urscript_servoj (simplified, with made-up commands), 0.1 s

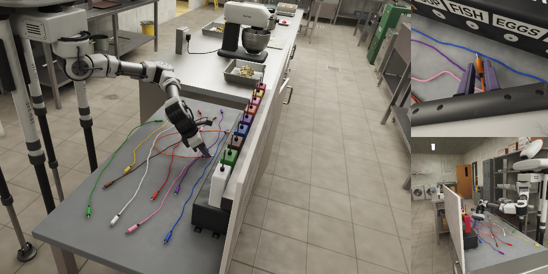R joints -56 77 95 118 138 95 -93, 766 36 27, 46 31 -83, 54 -84 -2, 18. Torso joints 667. Base. Camera 1002 -885 717, -22 81 -55, 95 31 9
servoj([-0.9735, 1.3417, 1.6659, 2.0575, 2.4104, 1.6566, -1.6271])
rq_move(213)
set_torso([0.667])
set_base([0.000, 0.000, 0.0000])

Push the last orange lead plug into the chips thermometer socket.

servoj([-0.9783, 1.3330, 1.6816, 2.0499, 2.4265, 1.6419, -1.6265])
